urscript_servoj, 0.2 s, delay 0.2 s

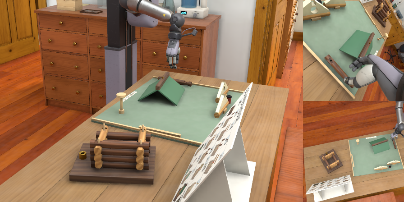R joints 146 71 16 77 -88 -74 89, 439 -516 106, 0 34 -94, -2 -94 -34, 27, tips 13 20 105, 20 59 105, 5 59 105, -9 34 55. Torso joints 731. Base. Camera 1015 -2183 643, -36 85 -38, 92 39 2
servoj([2.5543, 1.2397, 0.2758, 1.3525, -1.5295, -1.2969, 1.5466])
rq_move(171)
set_thumb([0.013, 0.020, 0.105])
set_index([0.020, 0.059, 0.105])
set_middle([0.005, 0.059, 0.105])
set_ring([-0.009, 0.034, 0.055])
set_torso([0.731])
set_base([0.000, 0.000, 0.0000])

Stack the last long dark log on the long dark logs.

servoj([2.4297, 1.2489, 0.3160, 1.3263, -1.5112, -1.2215, 1.5627])
set_base([0.000, 0.000, -0.0001])
